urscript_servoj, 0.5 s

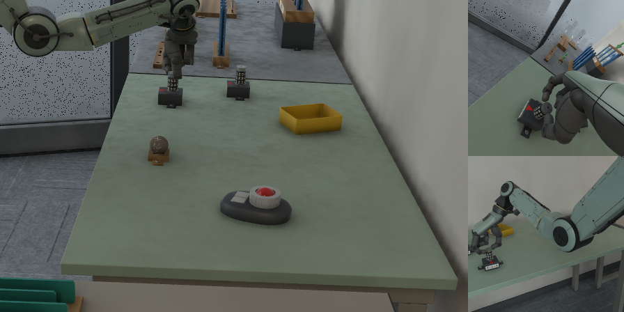R joints 8 35 74 36 -98 -68, 702 37 817, 0 0 -100, 37 93 0, 12, tips 12 34 129, 34 76 131, 8 54 84, -13 51 75. Torso joints 564. Camera 83 -1817 1416, 37 85 -38, 93 -37 6
servoj([0.1410, 0.6177, 1.2920, 0.6335, -1.7049, -1.1816])
rq_move(229)
set_thumb([0.012, 0.034, 0.129])
set_index([0.034, 0.076, 0.131])
set_middle([0.008, 0.054, 0.084])
set_ring([-0.013, 0.051, 0.075])
set_torso([0.564])

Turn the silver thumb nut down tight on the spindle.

rq_move(255)
set_thumb([0.013, 0.045, 0.128])
set_index([0.034, 0.065, 0.129])
